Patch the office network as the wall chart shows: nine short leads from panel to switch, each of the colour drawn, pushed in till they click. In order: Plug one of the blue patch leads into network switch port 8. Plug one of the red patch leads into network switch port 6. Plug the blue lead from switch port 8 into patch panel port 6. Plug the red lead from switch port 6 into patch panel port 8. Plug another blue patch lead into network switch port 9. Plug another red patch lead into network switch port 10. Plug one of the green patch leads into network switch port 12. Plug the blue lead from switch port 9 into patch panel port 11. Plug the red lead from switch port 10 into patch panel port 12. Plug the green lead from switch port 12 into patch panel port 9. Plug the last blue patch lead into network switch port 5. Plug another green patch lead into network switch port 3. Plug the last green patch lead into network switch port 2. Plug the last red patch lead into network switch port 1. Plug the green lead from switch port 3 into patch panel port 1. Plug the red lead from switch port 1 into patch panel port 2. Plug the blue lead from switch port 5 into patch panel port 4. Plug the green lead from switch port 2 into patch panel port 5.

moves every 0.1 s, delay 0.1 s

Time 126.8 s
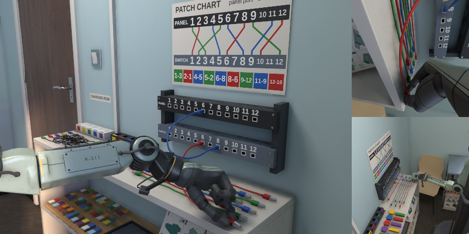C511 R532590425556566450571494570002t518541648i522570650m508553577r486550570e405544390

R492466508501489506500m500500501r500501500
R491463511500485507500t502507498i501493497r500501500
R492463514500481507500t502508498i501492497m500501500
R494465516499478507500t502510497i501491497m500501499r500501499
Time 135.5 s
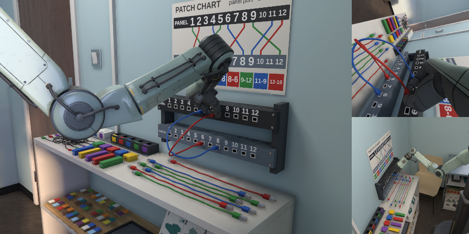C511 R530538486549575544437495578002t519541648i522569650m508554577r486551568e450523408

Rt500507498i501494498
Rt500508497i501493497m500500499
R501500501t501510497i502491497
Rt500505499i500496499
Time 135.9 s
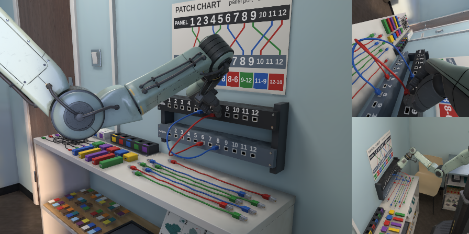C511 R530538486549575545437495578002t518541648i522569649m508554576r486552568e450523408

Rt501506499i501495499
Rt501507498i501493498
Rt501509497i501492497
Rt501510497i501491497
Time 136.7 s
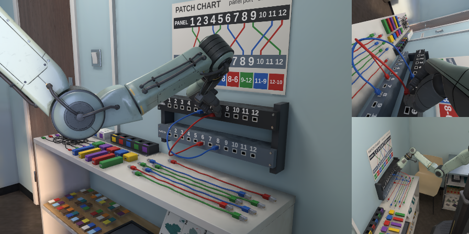C511 R530538486549575545437495578001t518542648i522569650m508554576r486552568e450523408

hold
hold
hold
hold
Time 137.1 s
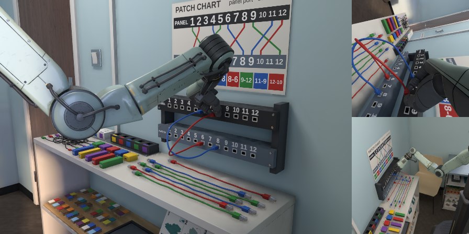C511 R530538486549575545437495578001t517542648i522569650m508554576r486552568e450523408

hold
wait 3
Rt503512497
hold
hold
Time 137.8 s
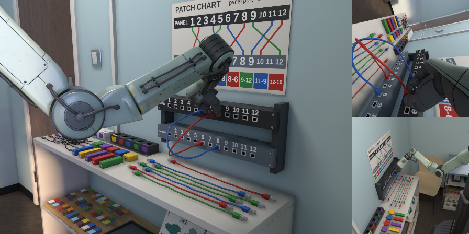C511 R530538486549575545437495578001t518542648i522569650m508554576r486552568e450523408

hold
hold
hold
hold
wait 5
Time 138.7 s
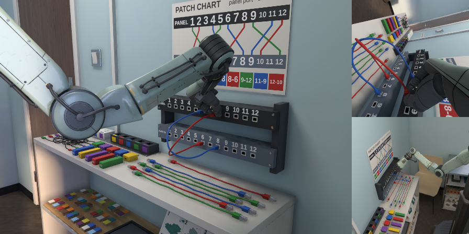C511 R530538486549575545437495578001t518542648i522569650m508554576r486552568e450523408

R498500498t503513496
R495500495
R494501494t503509498i500493498
R494500494t503505499i500496499
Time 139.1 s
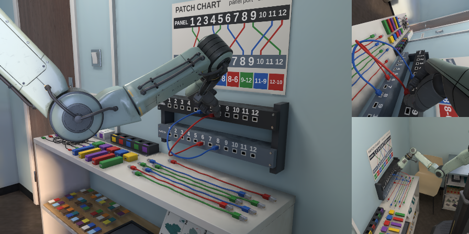C511 R529538485549575545437495578001t518542648i522569650m508554576r486552568e449524407

Rm500500501
R499500499r500499501
hold
hold
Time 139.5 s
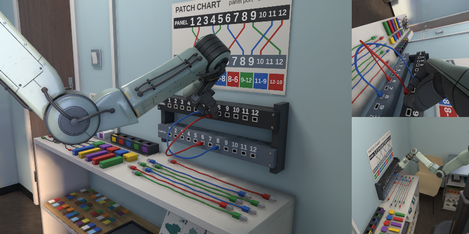C511 R528538484549575545437495578002t519541649i522570650m508554577r486551568e448525406

hold
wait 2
R501500501500498501500
R503499502500496502500
R504499503501495503500
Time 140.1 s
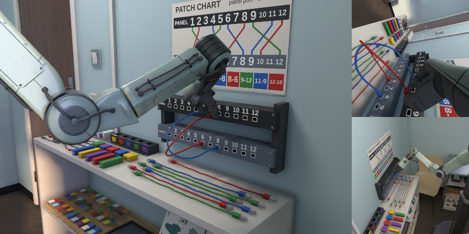C511 R528538484548575546436495576002t519541649i522570650m508554577r486551569e450523407

R503500502501495503500
hold
R500499500500499501500
hold
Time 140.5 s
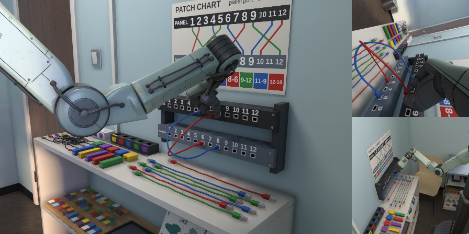C511 R529538485543576549432492573002t519541649i522570650m508554577r486551569e453521407

hold
hold
hold
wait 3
R501500501500498500500t501505498m500499501
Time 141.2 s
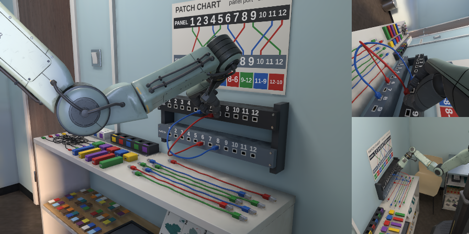C511 R529538485542576549432492572002t519541649i522570650m508554577r486551569e453521407

R501500502500497500500
R502500502
R503500503500499500500
R503500503
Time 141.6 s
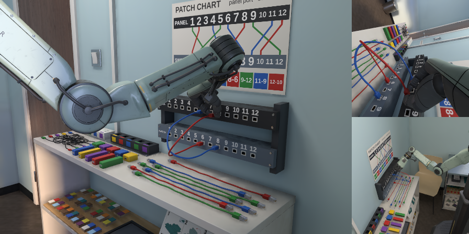C511 R530538486541576550429492570002t518541648i522570650m508553577r486551569e455519408

R503499503
R502500502
R502500502
R502500502
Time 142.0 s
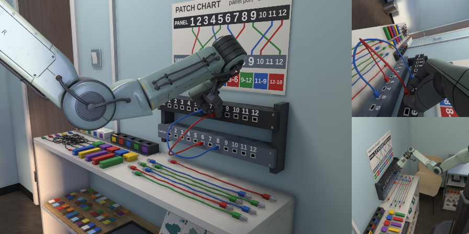C511 R531538487541576550429491570002t519541648i522570650m508553577r486551569e456518409

hold
Rt500507499i501494498
Rt500508498i501492497m500501499
Rt500510497i501490496r500501499
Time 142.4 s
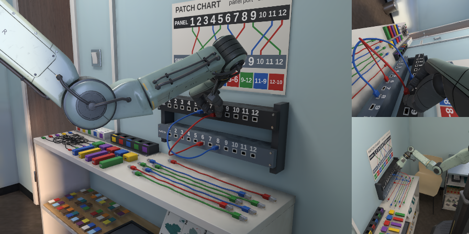C511 R531538487541576550429492570001t519541648i522570650m508553577r486551569e456518409

R502500502t500512496i501489496
R502500503t501513496i502488496m500500499
R503500503
R503500503
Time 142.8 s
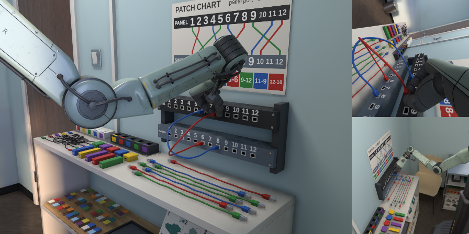C511 R532538488541576550429492570001t519541648i522569649m508554576r486552568e457517409

R502500503
R502500503
hold
hold
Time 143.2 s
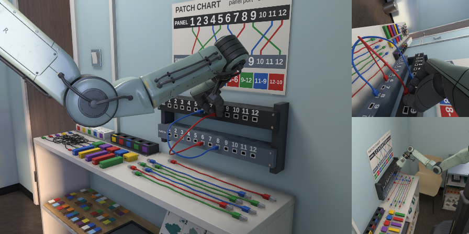C511 R532538488541576550429492570001t519541648i522569649m508554576r486552568e457517409

R501500501t500510497i501491497
R499500500500499499500t500503499i500497499
R498501497501495497500t500499500i500501500
R496502494503491495500
R494502491504488493500i500501500
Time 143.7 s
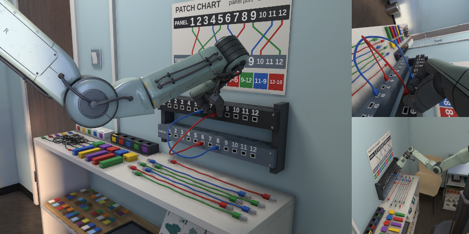C511 R531538487540574554424493565004t519539648i522571650m508554576r486552568e457517408

R493502490504487492500t501500500i500501500
R493502492503488493500t501499500i500501500
R495502493503490494500t501498500
R498501496502494496500
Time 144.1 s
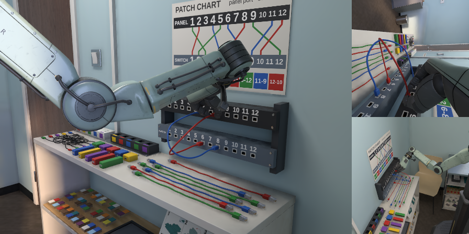C511 R528539484537566565413499550006t519538648i522572650m508554576r486552568e457518406

Ri500501500m500500502r500499502
Ri499502500r500498506
Ri499503500m500499508r500497508
Rt500501500i499500500m499499512r500498510
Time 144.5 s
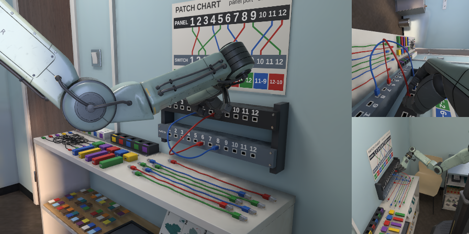C511 R528539484537565566413500549007t520537648i521574650m509553579r486550573e457518406

Rt500504500i500497500
hold
Rt500504500i501497500m500500502r500500501
Rt500501500i501497500
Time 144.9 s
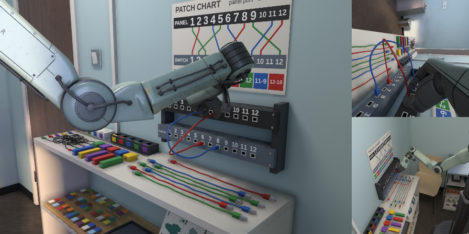C511 R528539484537565566413500549002t520540649i521571650m508553589r486549580e457518406

R499500500t500499500i500497500
Ri500497500
Ri500497500
Ri500496500
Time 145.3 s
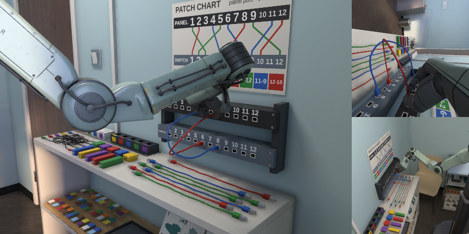C511 R528539484537565566413500549002t520539649i522568650m508552590r486549580e457518406

hold
Ri500497500
Rt501514496i502488495m500500498r500500498
Rt502524492i504479491m500500496r500500496
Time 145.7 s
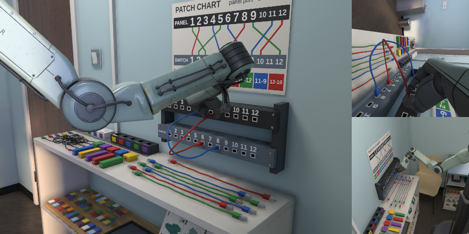C511 R528539484537565566413500549000t520539649i522565650m508552589r486549579e457518406

Rt501520494i503483493
R500500500500499500500t501521494i503483493m500500496r500500496
Rt502524491i503479490m500500496r500500497
Rt502527490i505475488m500500496r500500497
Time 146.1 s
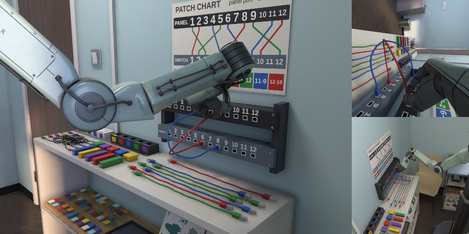C511 R528539483537565566413500548000t521544648i523564650m508553584r486549574e457518406

R500500503t502530487i505471485m500500496r500501497
R502500504t502533485i504468482m500500496r500501497
R505500507t503536482i507464480r500501497
R507501511m500500497r500501497
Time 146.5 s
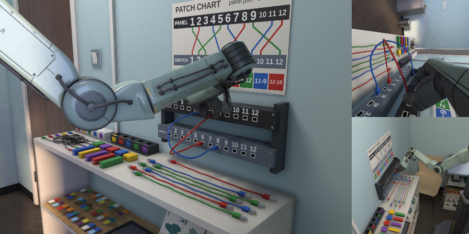C511 R529539483537566566413500548000t522545648i523564649m508553579r486550571e458517406

R509501513m500501497r500501497
R510501514r500501498
R511501514
R513502516
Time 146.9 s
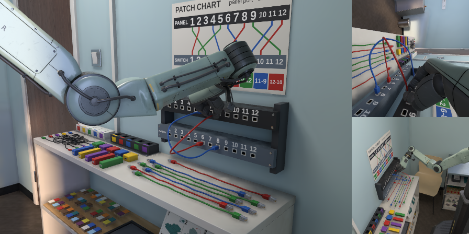C511 R530538485536566566412500548000t525549646i523565650m508554576r486551568e460515407

hold
R512504515
R512504515
hold
R511504514t499530486r500501500
R506502508t497520492i505472486m500500502r500500502
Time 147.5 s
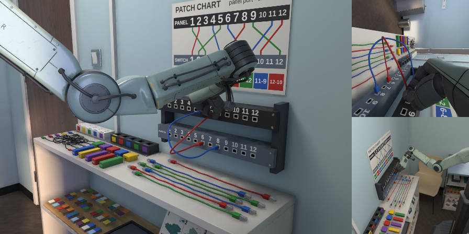C511 R530538485536566566412500548000t526549646i523566650m508554576r486551568e460515408

R501500501500500500500t495500500i501495496m500499509r500498507
R499500500t493487502i498511499m500499507r500498508
R499498499t493485502i498514500m500499510r500499507
R497493495501499499500t493483502i498515501r500499506
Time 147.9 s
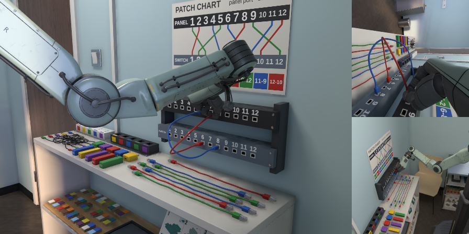C511 R529538485536566565413500549000t524545647i522569649m508553584r486549575e458517407

R497488491501500499500t494487501i499506501
R498487486499504501500t499497501m500500502
R500488482498509502500t501502500
R506496478496516502500i500499500
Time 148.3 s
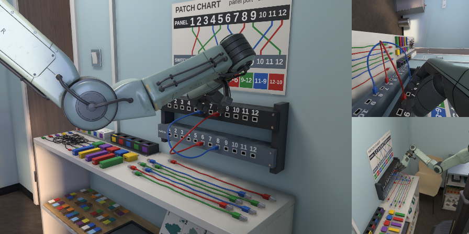C511 R529533480539567563415500552016t518530649i520579650m508552589r486548580e456519404

R512506477495523503500i500499500
R516515478495530504500
R519522478495534504500
R518527479497536502500
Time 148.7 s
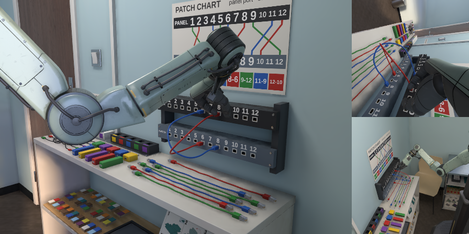C511 R535537469555573540441501580013t519533649i521579650m508552590r486548580e448526400

R516530479498536499500
R512535479500537496500
R508540480501537494500
R503542484502531492500
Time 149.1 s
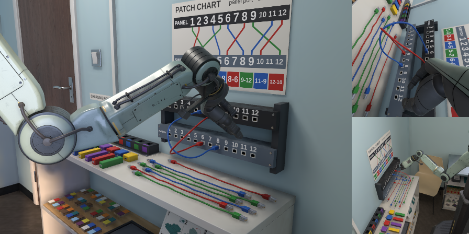C511 R542552458568573504492502600013t519533649i521579650m508552590r486548580e431536398

R501541487502525490500
R500540489501522490500
R499536494501517491500
R499532499500512492500
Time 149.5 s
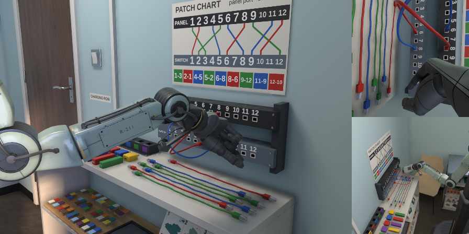C511 R544569451573565479529498596013t519533649i521579650m508552590r486548580e418541396

R499531500500510492500
R499529502500508493500
R499527511500506494500
R500522519500504495500
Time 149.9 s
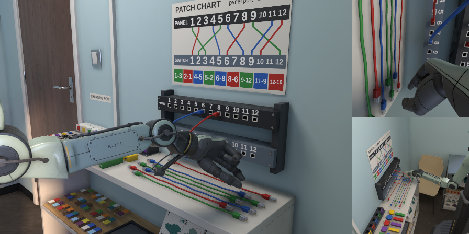C511 R544581451576557468542494590013t519533649i521579650m508552590r486548580e416541398

R500515526
R500508530500500499500
R499502525
R499501516500500500500
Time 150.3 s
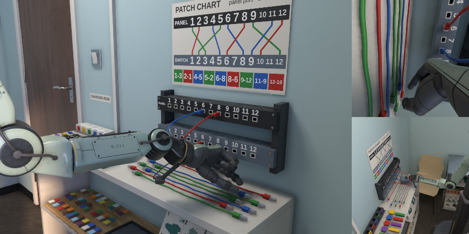C511 R544586462577554466544493589013t519533649i521579650m508552590r486548580e420539404

R500500508
hold
hold
hold
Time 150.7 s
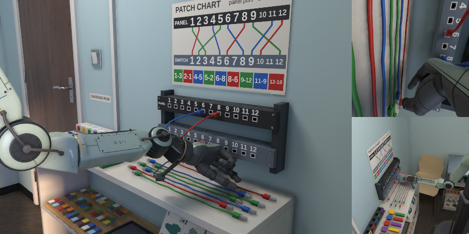C511 R544586465577554466544493589013t519533649i521579650m508552590r486548580e421538405

R499502490495500505500t500498500i499503500
R498504480491500509500
R498505477489500511500
R498506479490500510500i500501500
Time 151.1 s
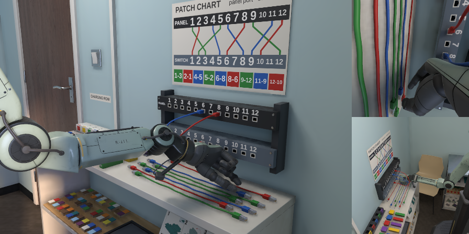C511 R543588460572557461544504590016t519532649i520581650m508552590r486548580e422538404

R498507488494500506500
R499509496
R500507499
R499504498
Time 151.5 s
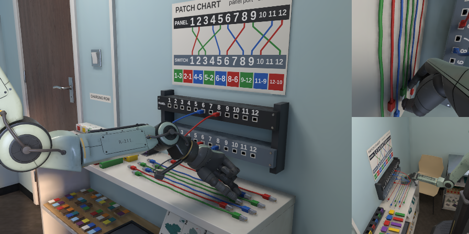C511 R542591455568559457543514589016t519532648i520581650m508552590r486548580e423538404

R496501496
R494500493
R493500492
R492500492
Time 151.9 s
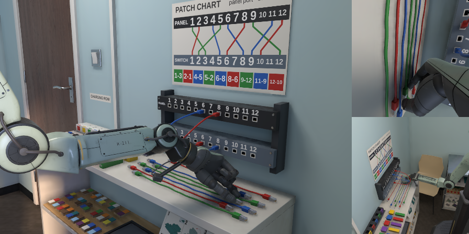C511 R540591453568559457544514589016t519532648i520582650m508552590r486548580e420539402

R493500493
R495500494
R497495497
R499490500i500499500
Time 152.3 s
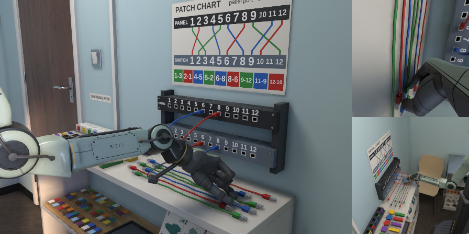C511 R538591450568559457544514589016t519532648i520582650m508552590r486548580e417540400

R503490508502500498500
R506495516505500495500
R509497524507500493500
R510496528509500491500
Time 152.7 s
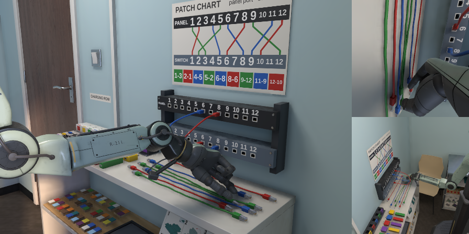C511 R539588455571558460544508589016t519532648i520581650m508552590r486548580e419540402

R509496526508500492500
R506497519506500494500
R503498510
hold
